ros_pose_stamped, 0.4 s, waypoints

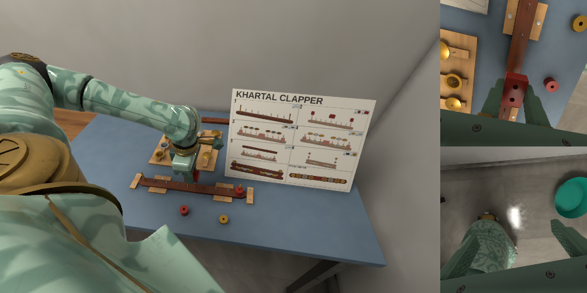R 47 -492 764, -1 0 -100, -72 -69 1, 110. L 319 367 905, 1 0 -100, -83 -55 -1, 29. Base. Head 43 46. Camera 115 56 1402, 51 48 -72, 68 -73 0
right_pose: {position: {x: 0.0469, y: -0.4924, z: 0.7645}, orientation: {x: 0.920, y: -0.392, z: -0.004, w: 0.001}}
right_gripper: {position: 0.1100}
left_pose: {position: {x: 0.3191, y: 0.3667, z: 0.9046}, orientation: {x: -0.881, y: 0.473, z: -0.006, w: 0.003}}
left_gripper: {position: 0.0294}
base: {forward: 0.0000, left: 0.0000, turn_left: 0.000}
head: {pan: 0.752, tilt: 0.798}

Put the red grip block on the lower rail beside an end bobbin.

right_pose: {position: {x: 0.0471, y: -0.4926, z: 0.7643}, orientation: {x: 0.920, y: -0.392, z: -0.005, w: 0.001}}
left_pose: {position: {x: 0.3143, y: 0.3767, z: 0.8854}, orientation: {x: -0.886, y: 0.465, z: -0.003, w: 0.008}}
left_gripper: {position: 0.0194}
base: {forward: -0.0001, left: 0.0000, turn_left: 0.000}
head: {pan: 0.750, tilt: 0.798}
